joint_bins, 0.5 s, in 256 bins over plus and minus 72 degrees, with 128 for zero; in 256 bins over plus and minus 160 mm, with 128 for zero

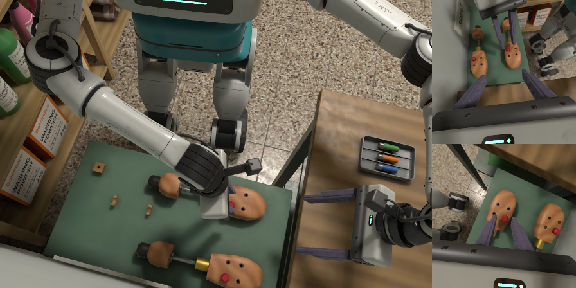R joints 96 -6 -101 60 -71 71 -34, 490 142 77, -3 26 -97, 99 13 0, 38. L joints 99 51 -98 58 -49 92 -89, 539 300 162, -8 -58 -81, -99 13 0, 94. Torso joints 304. Base. Camera 689 103 907, -37 0 -93, -10 99 4

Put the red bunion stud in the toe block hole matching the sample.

141 147 131 150 135 134 131 76 128 128 128 128 128 128 128 187 128 128 128 128
